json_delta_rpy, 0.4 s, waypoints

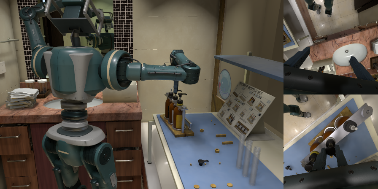R 465 -353 1093, 1 1 -100, 99 14 1, 25. L 345 232 1414, 0 0 -100, 0 100 0, 110. Base. Camera -854 -758 1462, 87 41 -28, 43 -90 0

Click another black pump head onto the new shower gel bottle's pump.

{"right": {"position": {"x": -0.6, "y": -0.5, "z": -16.8}, "rotation": {"roll": 0.0, "pitch": 0.6, "yaw": 0.0}, "grip": 0.15}, "left": {"position": {"x": 1.4, "y": -1.2, "z": -0.3}, "rotation": {"roll": 0.0, "pitch": 0.1, "yaw": 0.0}}, "base": {"forward": -0.2, "left": -0.2, "turn_left": 0.0}}
